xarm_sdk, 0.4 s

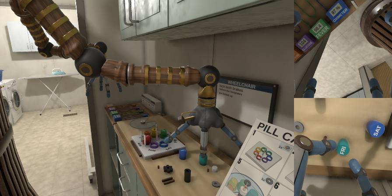R 698 -422 81, 0 0 -100, 70 72 0, 43, tips 0 -31 178, 146 0 158, 0 31 179, -146 0 157. L 483 293 200, 0 0 -100, 0 -100 0, 195, tips 0 110 179, 110 0 179, 0 -110 179, -110 0 179. Base. Camera 242 -894 457, 41 88 -25, 90 -43 -3
right.set_servo_cartesian([698.3, -422.3, 80.7, -179.7, 0.1, 135.8])
right.set_gripper_position(185)
right.move_thumb(0.0, -31.0, 178.4)
right.move_index(145.8, 0.0, 157.8)
right.move_middle(0.3, 31.1, 178.5)
right.move_ring(-145.9, 0.0, 157.5)
left.set_servo_cartesian([483.1, 292.9, 200.2, 180.0, 0.1, 0.0])
left.set_gripper_position(850)
left.move_thumb(0.0, 109.7, 178.8)
left.move_index(109.8, 0.0, 178.8)
left.move_middle(0.0, -109.8, 178.8)
left.move_ring(-109.8, 0.0, 178.8)
base.move(0.0, 0.0, 0.0)

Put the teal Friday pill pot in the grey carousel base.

right.set_servo_cartesian([697.7, -423.3, 71.4, -180.0, 0.3, 135.8])
right.set_gripper_position(186)
right.move_thumb(0.0, -31.1, 178.4)
right.move_index(145.2, 0.0, 157.9)
right.move_middle(0.3, 31.2, 178.5)
right.move_ring(-145.9, 0.0, 157.6)
left.set_servo_cartesian([483.1, 292.7, 200.2, 180.1, 0.1, 0.0])
base.move(0.0, -0.1, 0.0)
